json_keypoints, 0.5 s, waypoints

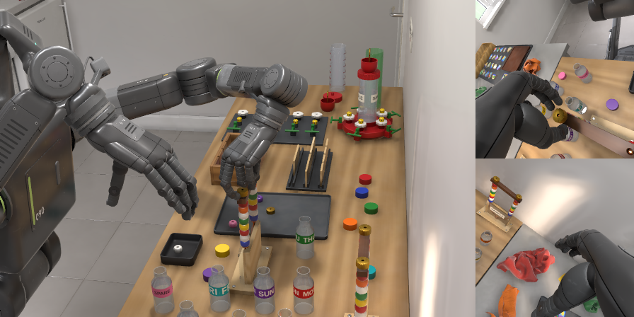R 437 -305 431, 0 0 -100, 100 0 0, 96, tips 15 -12 123, 21 106 124, 4 106 125, -13 107 122, -28 104 102. L 489 65 246, 0 1 -100, 65 76 1, 29, tips 15 -25 125, 24 -69 126, 6 -69 126, -10 -39 65, -21 -39 58. Base. Camera 745 -1081 914, -20 87 -46, 98 20 -5
{"right": {"points": [437.2, -304.7, 551.3, 379.0, -304.6, 431.3, 495.0, -304.6, 431.2], "thumb": [15.0, -12.0, 123.1], "index": [21.1, 105.6, 124.2], "middle": [4.0, 106.3, 125.3], "ring": [-12.5, 106.7, 121.6], "little": [-28.1, 104.4, 102.2]}, "left": {"points": [489.4, 63.9, 366.2, 505.4, 83.6, 246.4, 473.4, 46.1, 246.1], "thumb": [14.7, -25.0, 124.6], "index": [24.0, -69.3, 125.9], "middle": [6.2, -69.3, 125.9], "ring": [-9.7, -39.3, 64.6], "little": [-21.1, -39.0, 57.6]}, "base": [0.0, 0.0, 0.000]}

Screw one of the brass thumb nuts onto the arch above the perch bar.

{"right": {"points": [436.3, -302.2, 552.2, 378.1, -302.4, 432.3, 494.1, -302.3, 432.1]}, "left": {"points": [487.3, 66.2, 367.2, 477.6, 89.2, 247.3, 496.3, 44.0, 247.1], "thumb": [14.6, -25.1, 124.6], "index": [24.0, -68.4, 125.9], "middle": [6.3, -69.3, 125.9], "ring": [-9.7, -40.3, 65.6], "little": [-21.5, -39.2, 59.0]}}
